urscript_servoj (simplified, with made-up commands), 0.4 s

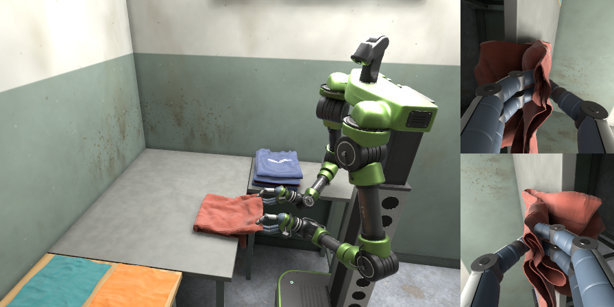R joints -55 -35 107 -126 -69 -57, 390 -112 889, 96 0 -27, -27 0 -96, 0, tips 0 -9 146, 12 5 147, -12 5 147. L joints -61 -33 106 -124 -73 -61, 384 96 888, 97 0 -26, 26 0 97, 1, tips 0 13 146, 12 -6 147, -12 -5 147. Torso joints 607. Base. Camera 411 1097 1760, 10 -88 -46, -99 -12 2
right: servoj([-0.9651, -0.6035, 1.8675, -2.2074, -1.1963, -1.0000])
right: rq_move(255)
right: set_thumb([0.000, -0.009, 0.146])
right: set_index([0.012, 0.005, 0.147])
right: set_middle([-0.012, 0.005, 0.147])
left: servoj([-1.0626, -0.5766, 1.8463, -2.1649, -1.2725, -1.0601])
left: rq_move(253)
left: set_thumb([0.000, 0.013, 0.146])
left: set_index([0.012, -0.006, 0.147])
left: set_middle([-0.012, -0.005, 0.147])
set_torso([0.607])
set_base([0.000, 0.000, 0.0000])

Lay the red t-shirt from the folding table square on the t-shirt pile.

right: servoj([-0.8232, -0.6236, 2.1004, -2.0540, -0.9106, -1.1811])
right: set_thumb([0.000, 0.023, 0.125])
right: set_index([0.012, -0.019, 0.132])
right: set_middle([-0.012, -0.022, 0.132])
left: servoj([-0.9159, -0.6035, 2.0831, -2.0282, -0.9938, -1.2236])
left: rq_move(255)
left: set_thumb([0.000, -0.020, 0.126])
left: set_index([0.012, 0.020, 0.132])
left: set_middle([-0.012, 0.020, 0.132])
